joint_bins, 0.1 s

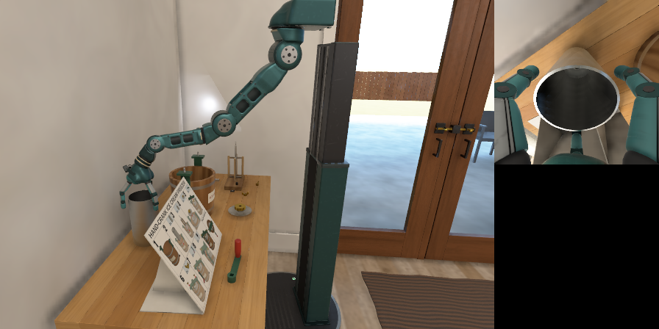R joints -6 37 45 12 -43 161, 631 79 173, 0 0 -100, -94 -34 0, 129, tips 0 -73 153, 63 36 152, -63 36 152. Torso joints 813. Base. Camera 314 1166 710, -8 -94 -33, -100 8 1

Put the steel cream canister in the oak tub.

128 130 122 129 132 126 223 128 128 128 128 128 128 128 128 128 128 128 128 128
